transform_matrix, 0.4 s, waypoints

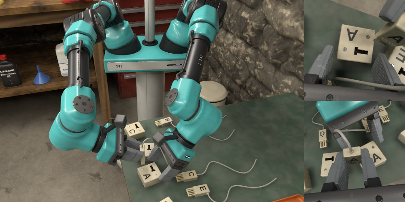R 829 -75 83, -2 87 -50, 100 2 -1, 24. L 843 -11 31, 24 -60 -76, -93 -37 0, 64. Camera 1315 -56 626, -79 4 -61, 5 100 0
right matrix: -0.005 1.000 -0.023 0.829 0.498 0.022 0.867 -0.075 0.867 -0.007 -0.498 0.083; gripper: 0.024
left matrix: 0.283 -0.929 0.237 0.843 -0.709 -0.369 -0.600 -0.011 0.645 0.002 -0.764 0.031; gripper: 0.064

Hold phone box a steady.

right matrix: -0.004 1.000 -0.024 0.829 0.498 0.023 0.867 -0.076 0.867 -0.008 -0.498 0.083; gripper: 0.000
left matrix: 0.279 -0.932 0.229 0.843 -0.717 -0.361 -0.596 -0.011 0.639 0.002 -0.769 0.025
